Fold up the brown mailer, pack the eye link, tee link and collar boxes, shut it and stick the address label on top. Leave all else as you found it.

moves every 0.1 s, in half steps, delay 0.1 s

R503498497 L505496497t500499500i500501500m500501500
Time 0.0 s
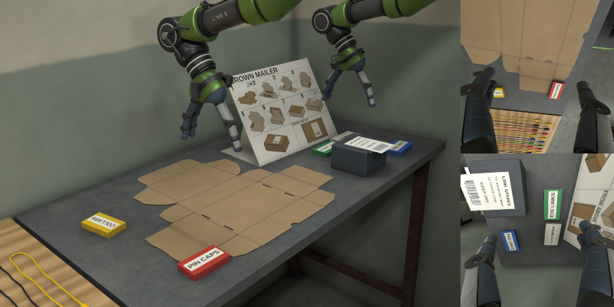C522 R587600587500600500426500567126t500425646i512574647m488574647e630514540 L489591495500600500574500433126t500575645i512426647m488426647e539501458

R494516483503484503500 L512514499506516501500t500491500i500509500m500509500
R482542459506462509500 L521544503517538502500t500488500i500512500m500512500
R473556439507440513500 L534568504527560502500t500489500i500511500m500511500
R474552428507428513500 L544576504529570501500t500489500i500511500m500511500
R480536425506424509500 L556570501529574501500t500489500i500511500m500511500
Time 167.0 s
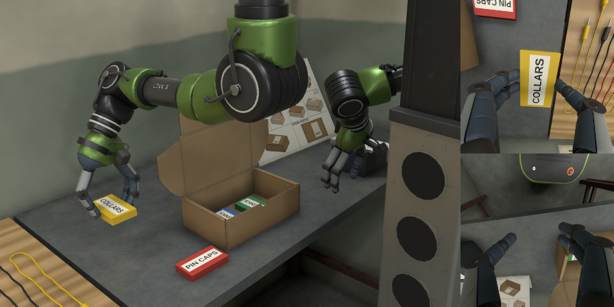C522 R566620489485598513427498432068t500457646i512542647m488542646e643534465 L443609449504600496426500433050t500534646i512467647m488467647e518540404

B452495518
B465496513
B482498507
hold
hold
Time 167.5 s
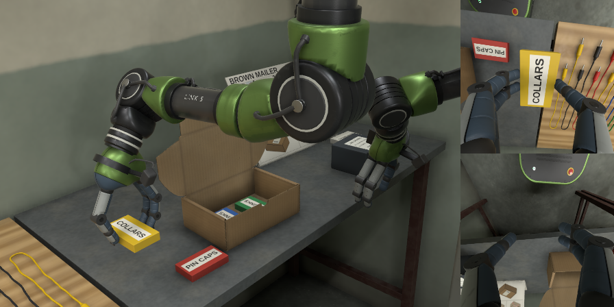C522 R574620476484598513430498429068t500457646i512542647m488542646e650535455 L453608431503600497429500430050t500534646i512467647m488467647e528540391

hold
hold
hold
hold
hold
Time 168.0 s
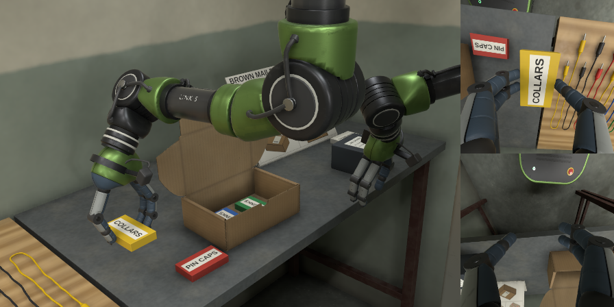C522 R574620477485598513430498429068t500457646i512542647m488542646e650534456 L452609432503600496429500430050t500534646i512467647m488467647e528540391

hold
hold
hold
hold
hold
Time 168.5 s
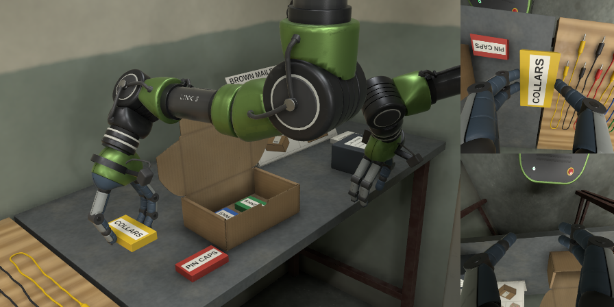C522 R573620477485598512430498429068t500457646i512542647m488542646e650534456 L452609432504600496429500430050t500534646i512467647m488467647e528540391

L533498533
L564500571500502500500
L586504607500504500500
L590508616502506500500
L588510619
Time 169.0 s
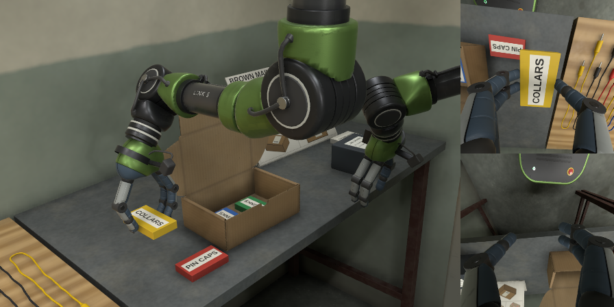C522 R574620477485598512430498429068t500457646i512542647m488542646e650534455 L465610449503600496427499432050t500534646i512467647m488467647e526540393

L590510618502504500500
L594510615
L595512613502502500500
L599520610502502500500
L598528608
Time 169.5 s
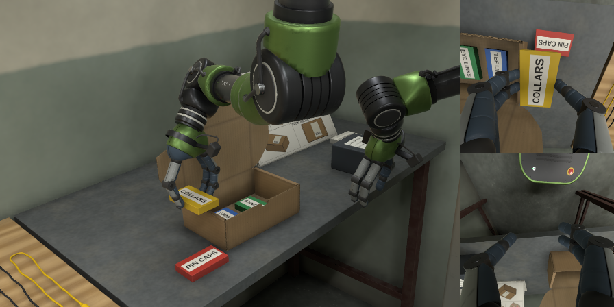C522 R573620477485598512430498429068t500457646i512542647m488542646e650534456 L483613471502600496426499433050t500534646i512467647m488467647e523539406

L597540604501504498500
L594548599501504498500
L584552583500506498500
L569548565
L544532539
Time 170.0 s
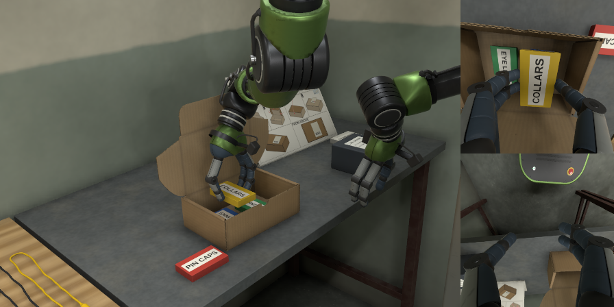C522 R574620477485598512430498429068t500457646i512542647m488542646e650534456 L502623492502600496424499435050t500534646i512467647m488467647e524533427

hold
hold
L500498498
hold
hold
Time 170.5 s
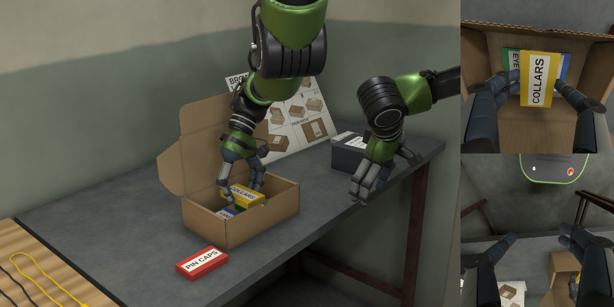C522 R574620477485598512430498429068t500457646i512542647m488542646e650534456 L504625494503600496424500435050t500534646i512467647m488467647e524532430

hold
hold
hold
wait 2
L501516498505502503500
L501536498510502506500
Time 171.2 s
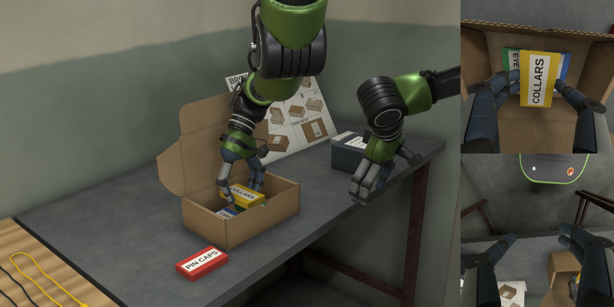C522 R574620477485598512430498429068t500457646i512542647m488542646e650534456 L504626494503600497424500435050t500534646i512467647m488467647e524532430

L501546498
L501540498
L500524500502500501500
hold
L500500498
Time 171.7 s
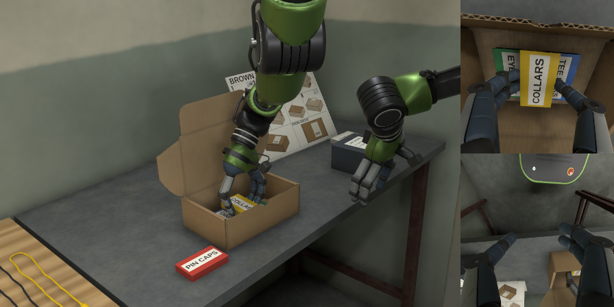C522 R574620477485598512430498429068t500457646i512542647m488542646e650534456 L504633494500600500423500436050t500534646i512467647m488467647e525530433

hold
hold
Lt500493498i500505499m500505499
Lt500498500i500502500m500502500
Lt500501500i500499500m500499500
Lt500502500i500498500m500498500
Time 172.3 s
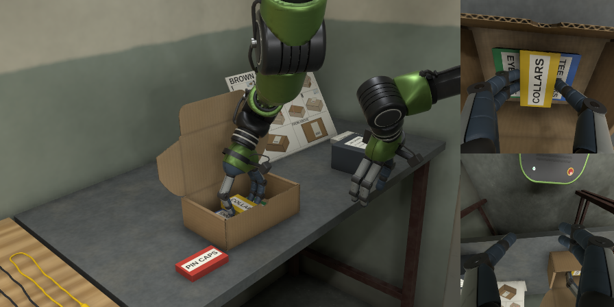C522 R574620477485598512430498429068t500457646i512542647m488542646e650534456 L504633494500600500423500436052t500536646i512466647m488466647e525530433

Lt500503500i500497500m500497500
Lt500504500i500496500m500496500
Lt500507500i500493500m500493500
Lt500505500
L500500498
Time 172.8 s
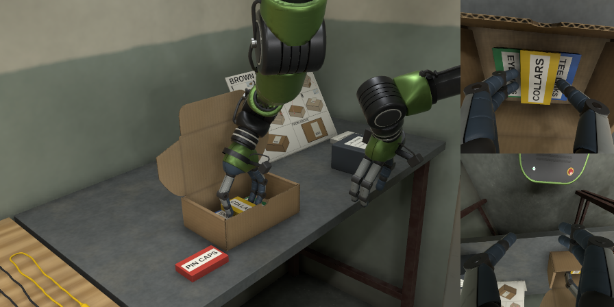C522 R574620477485598512430498429068t500457646i512542647m488542646e650534456 L504633494500600500423500436065t500542646i512460647m488460647e525530433

hold
L500496498
L500480498
L501458498
L501432498
L501418496
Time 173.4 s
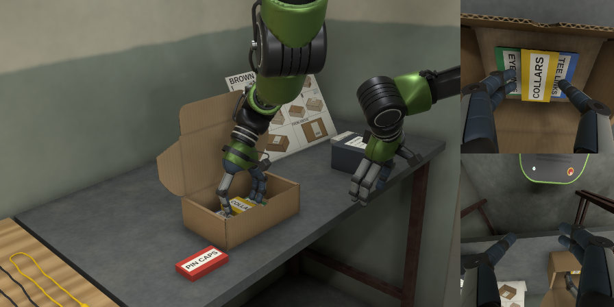C522 R574620477485598512430498429068t500457646i512542647m488542646e650534456 L504628494500600501423500436067t500543646i512458647m488458647e525532429

L501436496
L501464496
L500490498
hold
hold
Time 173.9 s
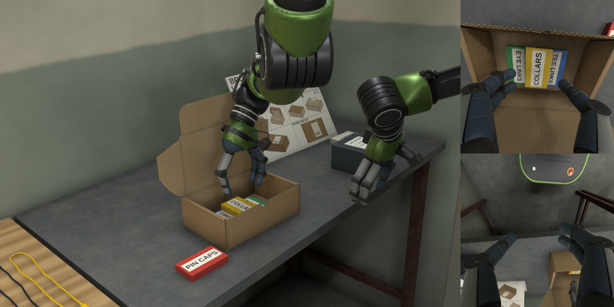C522 R574620477485598512430498429068t500457646i512542647m488542646e650534455 L505620494500600500423500436067t500543646i512458647m488458647e525534424

R462468513495520514500t500504500i500496500m500496500 L484486467504494501500
R427436528488540528500t500512500i500488500m500488500 L467474432507490502500
R395412544485556539500t500508500i500493500m500493500 L452466403509486504500
R391412551484560543500t500504499i500497500m500497500 L446464396509484504500
R390416557484562545500t500503500i500497500m500497500 L444462396509484504500
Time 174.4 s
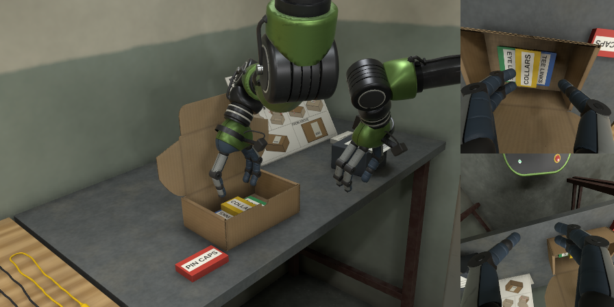C522 R559608483470595511415478451051t500466646i512534647m488534646e644536451 L498615481498600505428502431067t500543646i512458647m488458647e525539408

R393420561482562545500t500503500i500498500m500498500 L447462400509484502500
R396420564482562544500t500506499i500495499m500496499 L452462403507484502500
R397418566481562542500t500501500i500499500m500499500 L454464404507484504500
R397412566483562541500t500504499i500496499m500497500 L460466411505484505500
R396408564481562540500t500499500i500499500m500499500 L465470422505486505500
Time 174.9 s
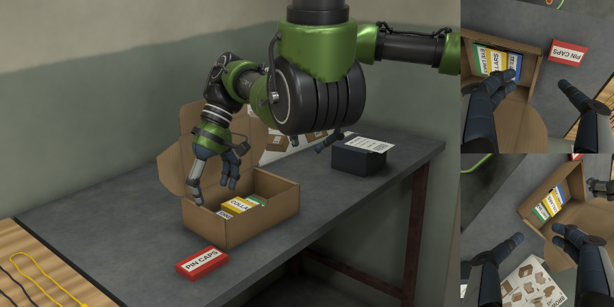C522 R535590497447583518415447497044t500470645i512531646m488531646e628540451 L487607461495599511437505423067t500543646i512458647m488458647e530540388

R393404561480562538500m500499500 L477480448
R389404558480560536500 L489490472
R383406551481558533500
R378414542482554529500
R383426528483546525500
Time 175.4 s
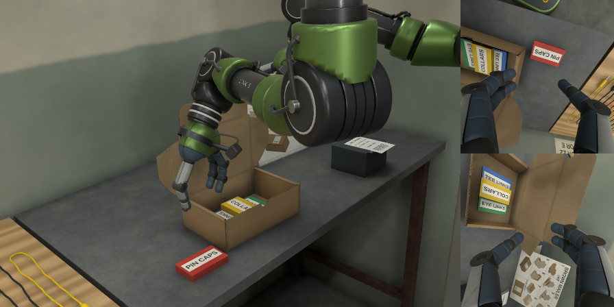C522 R513572508439573531437431536044t500469645i512530646m488530646e609540461 L484604454494599512440506421067t500543646i512458647m488458647e532540383

R397442515486538518500
R431464504491524513500
hold
hold
hold
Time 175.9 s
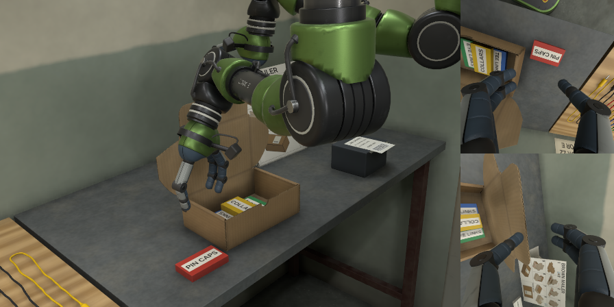C522 R496563511439569539454429553044t500469645i512530646m488530646e597538465 L484605454494599512440506421067t500543646i512458647m488458647e532540382

hold
hold
hold
R502514500495500497500t500504500i500496500m500496500
R502530500492500494500
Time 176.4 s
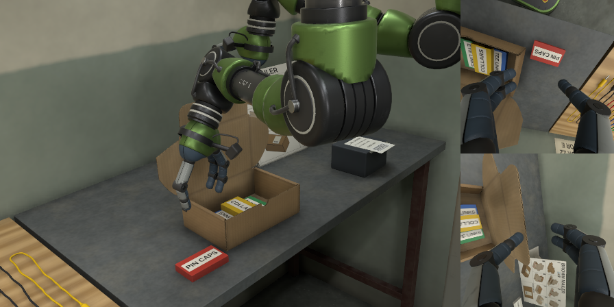C522 R496563512439569539454429553044t500469645i512530646m488530646e597538465 L484605454494599512440505421067t500543646i512458647m488458647e532540383

R502542500490500492500t500504500i500496500m500496500
R502546500490500492500t500504500i500496500m500496500
R502546500492500494500t500504500i500496500m500496500
R502544500t500504500i500496500m500496500
R501530498t500504500i500496500m500496500
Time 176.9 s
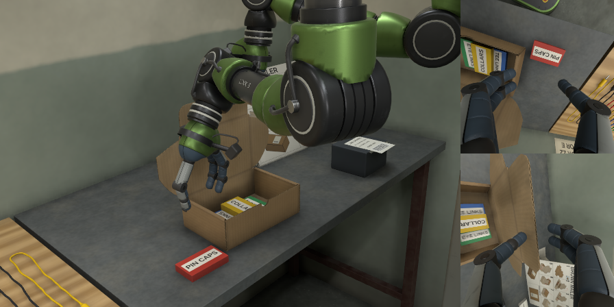C522 R496572512443575534450435558031t500476645i512524646m488524646e596537467 L484605454494599512440505421067t500543646i512458647m488458647e532540383

R501516498t500504500i500496500m500496500
Rt500504500i500496500m500496500
Rt500504500i500496500m500496500
Rt500504500i500496500m500496500
R502498500t500504500i500496500m500496500
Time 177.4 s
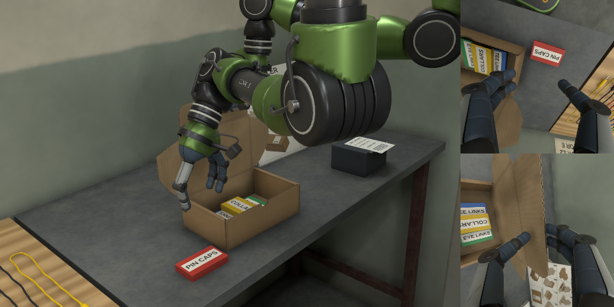C522 R496575512443575534450436558019t500482645i512517646m488518646e596537466 L484605454494599512440505421067t500543646i512458647m488458647e532540383

Rt500504500i500496500m500496500
R503500497502500501500t500504500i500496500m500496500
R510506489511500510500t500504500i500496500m500496500
R518516481521500518500t500504500i500496500m500496500
R521522478528500524500t500504500i500499500m500496500
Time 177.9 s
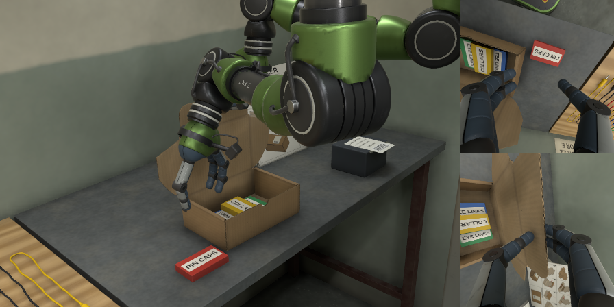C522 R496576511441572536452433556009t500487645i512513646m488513646e600538464 L484605454494599512440505421067t500543646i512458647m488458647e532540383

R520524481533500527500t500498501i500501500m500496501
R513526487534500529500m500496501
R507530494534500529500t500501500i500495499m500498499
R502534500534500529500t500508497i500492498m500494497
R500540502533500527500t500513494i500488496m500489494
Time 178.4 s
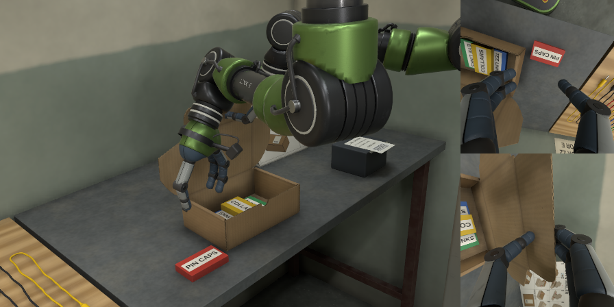C522 R499580508429549551468413538009t500488645i512516647m488514648e615540457 L484604454494599512439505421067t500543646i512458647m488458647e532540383

R500546502533500527500t500511495i500486495m500486494
R499550504534500529500t500507497i500487495
R499558506534500529500t500503499i500487495
R499566506531500525500t500500501i500486495m500488495
R502556501521500518500m500486495
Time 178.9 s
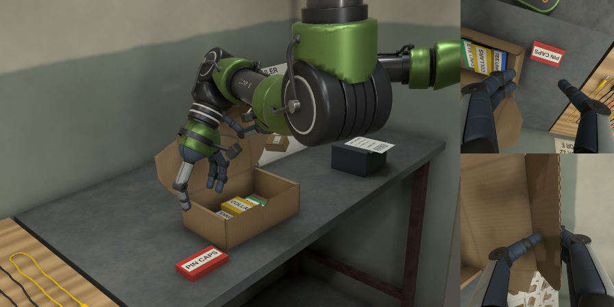C522 R498588510421516560490401512000t500498641i512513647m488513646e620540456 L484604454494599512440505421067t500543646i512458647m488458647e532540383

R502536500510500508500i500487495m500485494
Rt500503499i500490496
Ri500491496
hold
Rt500503498i500493497m500489495 L497498503502502500500t500496500i500504500m500504500
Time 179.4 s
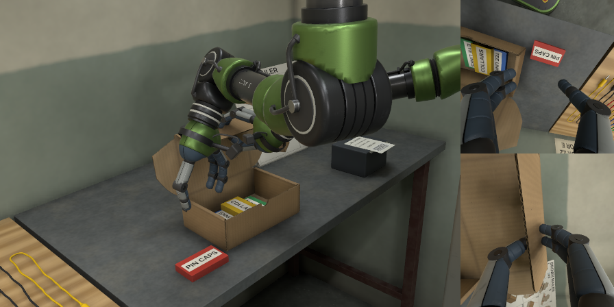C522 R498592510421509560494400507001t500494643i512511646m488513647e619540456 L484604454494599512439505421067t500543646i512458647m488458647e532540383

Rt500501499i500498499m500496498 L478494518509520496500t500488500i500512500m500512500
R506508499t500499500i500501500m500501500 L455490534519540493500t500496500i500503500m500503500
R521502487t500498500i500502500m500502500 L442484543525556492500t500498500i500502500m500502500
R540492472t500496501i500502500m500502500 L441480543527560493500t500499500i500501500m500501500
R555486462t500495500i500502499m500502499 L446474542528562495500t500495499i500505499m500504499
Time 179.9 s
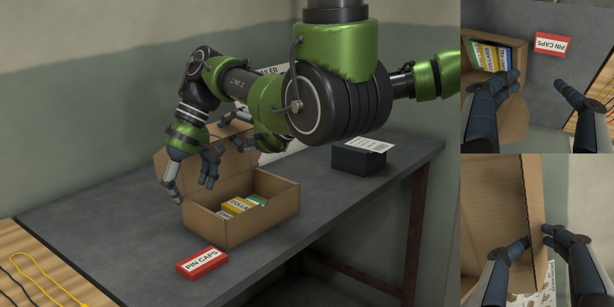C522 R499592508421510560494400507007t500493643i512516647m488517647e622540455 L477603460502597522424516437056t500537646i512464647m488464647e532540384

R560482461501498498500t500485501i500509499m500509499 L452472538531562499500t500497500i500504500m500503500
R558490478514484488500t500480502i500516499m500516499 L456472538532562503500i500502500
R552498496527466477500t500482502i500517499 L457474535532562507500t500495500i500504500m500504500
R541504509538452468500i500513498m500506500 L459478533531560511500t500499500i500501500m500501500
R534504512541448467500i500508498m500499500 L460482530532560515500t500495499i500504499m500504499
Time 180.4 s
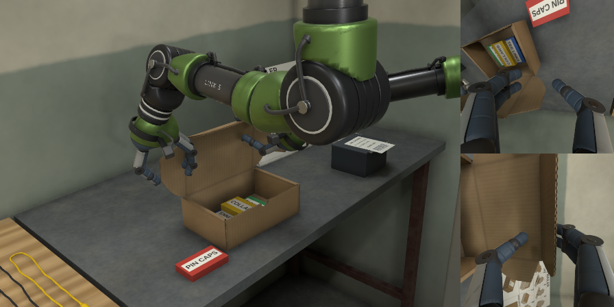C522 R510590503415512551485401497044t500472645i512534646m488532646e634539451 L467597469517591539405525483046t500531645i512469647m488469647e532540387

R528502512543448467500i500503499 L464486529533558519500t500501500i500501500m500501500
R526500512543448467500t500499500i500499500 L470488528534556523500
R526500514545446466500i500496501 L480486528537554524500t500501500
R527502516545446466500i500494501 L490486527537550524500
R528504522546446468500i500493501 L496488519527534518500
